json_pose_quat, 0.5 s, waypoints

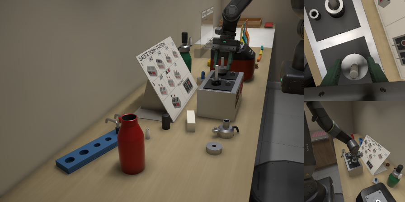R 428 183 166, 8 30 -95, 97 -26 0, 51. Base. Camera 262 1423 540, 35 -85 -40, -93 -36 -4
{"arm": {"position": [0.428, 0.183, 0.166], "rotation": [0.095, -0.784, -0.601, -0.124], "gripper": 0.051}, "base": [0.000, 0.000, 0.000]}

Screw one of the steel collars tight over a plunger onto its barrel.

{"arm": {"position": [0.428, 0.183, 0.164], "rotation": [0.092, -0.785, -0.601, -0.118], "gripper": 0.068}}
